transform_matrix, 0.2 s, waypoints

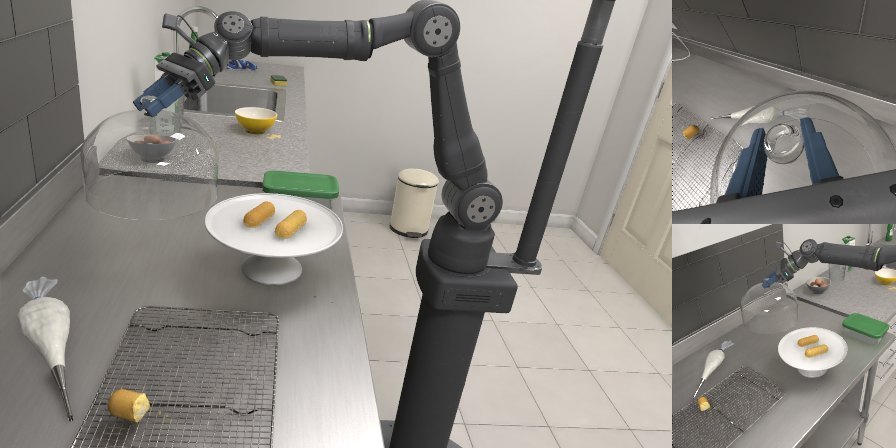R 737 181 327, 63 55 -54, 66 -75 0, 34. Camera 485 1191 613, -11 -89 -44, -99 6 11
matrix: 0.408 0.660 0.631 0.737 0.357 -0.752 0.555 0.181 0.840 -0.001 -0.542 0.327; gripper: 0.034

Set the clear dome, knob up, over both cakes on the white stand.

matrix: 0.401 0.675 0.619 0.689 0.362 -0.738 0.570 0.184 0.841 -0.004 -0.540 0.342; gripper: 0.024
